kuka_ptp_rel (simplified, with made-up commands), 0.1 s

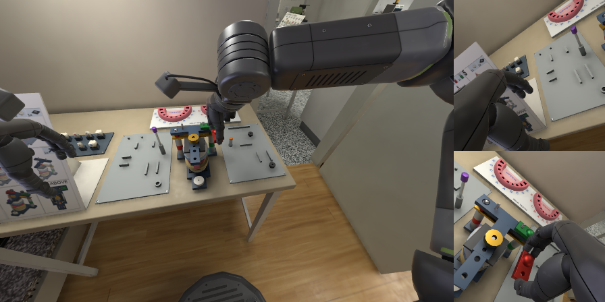R joints 139 31 -106 115 85 -74 82, 484 -63 989, 0 0 -100, 100 5 0, 41, tips 15 18 124, 24 74 125, 6 74 125, -10 42 56, -22 42 51. L joints 146 67 -100 135 89 -92 76, 394 248 1013, 1 0 -100, -99 -17 -1, 74, tips 15 -2 124, 24 -91 126, 7 -92 125, -10 -40 66, -21 -39 59. Torso joints 169. Base. Camera 170 -16 1250, 67 -16 -72, -20 -98 4

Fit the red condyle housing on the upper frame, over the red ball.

R: PTP_REL {A1 -0.44, A2 0.18, A3 0.15, A4 -1.17, A5 0.95, A6 2.36, A7 -4.81}
R: GRIP(26.1)
L: GRIP(74.7)
